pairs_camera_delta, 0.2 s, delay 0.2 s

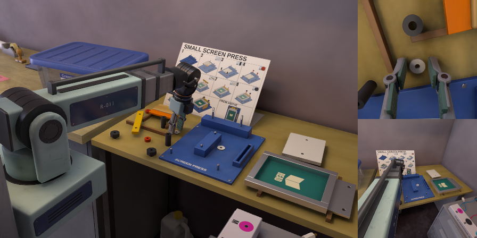R -11 34 1316, -18 82 55, 65 -32 69, 35. Base. Camera 644, 4 -89 -45

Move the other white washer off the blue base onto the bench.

position x=+23 y=-25 z=-31 rotation rx=+2.0 ry=-19.3 rz=-17.3 grip=+5
